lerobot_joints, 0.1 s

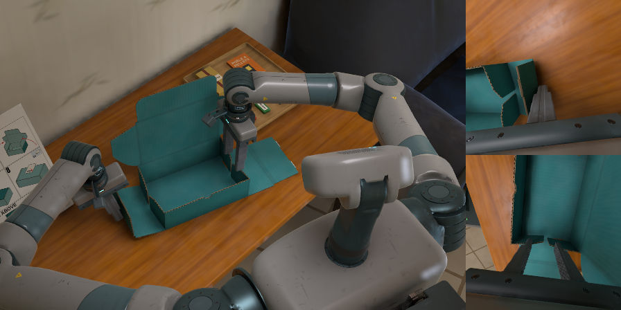R joints 72 30 -77 99 -105 96 -22, 607 -129 87, 0 0 -100, 100 -3 0, 52. L joints 69 43 -80 97 83 -77 50, 614 201 38, -1 -23 -97, 2 97 -23, 0. Torso joints 697. Base. Camera -324 468 1420, 54 -34 -77, -49 -87 5
{"right_j1.pos": 72.5, "right_j2.pos": 29.7, "right_j3.pos": -77.5, "right_j4.pos": 98.7, "right_j5.pos": -104.6, "right_j6.pos": 95.9, "right_j7.pos": -21.7, "right_grip.pos": 41, "left_j1.pos": 68.6, "left_j2.pos": 43.1, "left_j3.pos": -79.7, "left_j4.pos": 96.8, "left_j5.pos": 82.7, "left_j6.pos": -76.9, "left_j7.pos": 50.2, "left_grip.pos": 0, "t1.pos": 697.2, "forward.pos": 0.0, "left.pos": 0.0, "turn_left.pos": 0.0}

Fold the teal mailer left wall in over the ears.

{"right_j1.pos": 71.4, "right_j2.pos": 29.7, "right_j3.pos": -78.1, "right_j4.pos": 98.1, "right_j5.pos": -105.4, "right_j6.pos": 94.9, "right_j7.pos": -22.1, "right_grip.pos": 41, "left_j1.pos": 65.0, "left_j2.pos": 46.6, "left_j3.pos": -76.5, "left_j4.pos": 95.6, "left_j5.pos": 87.9, "left_j6.pos": -71.6, "left_j7.pos": 43.7, "left_grip.pos": 0, "t1.pos": 696.6, "forward.pos": 0.0, "left.pos": -0.1, "turn_left.pos": 0.0}
